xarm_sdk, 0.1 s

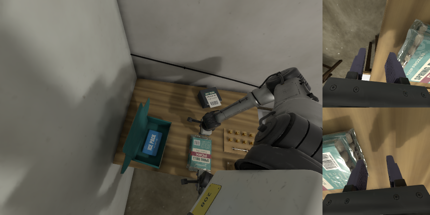R 160 -389 51, 0 0 -100, 52 -85 0, 40. L 11 -147 50, 0 1 -100, 52 -85 -1, 40. Base. Head -49 66. Camera 199 -45 916, 27 -31 -91, -75 -66 0
right.set_servo_cartesian([159.6, -388.9, 50.6, 179.9, -0.1, 31.4])
right.set_gripper_position(359)
left.set_servo_cartesian([10.8, -146.7, 50.1, -179.7, -0.2, 31.4])
left.set_gripper_position(366)
base.move(0.0, 0.0, 0.0)
head.move(-48.7, 66.0)

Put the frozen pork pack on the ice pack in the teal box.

right.set_servo_cartesian([157.1, -385.5, 38.1, 179.9, -0.1, 31.8])
left.set_servo_cartesian([13.7, -151.4, 38.3, -179.8, -0.1, 31.5])
base.move(0.0, 0.1, 0.0)
